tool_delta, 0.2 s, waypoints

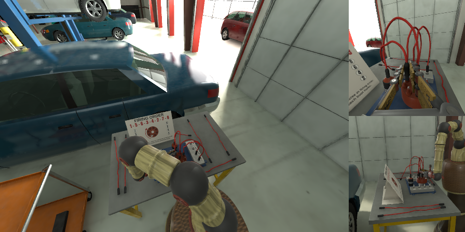R -6 837 424, 80 9 59, 59 0 -81, 17. Base. Camera 1013, 0 71 70, 100 0 0

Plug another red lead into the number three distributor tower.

R477503495500504500483 B500500500
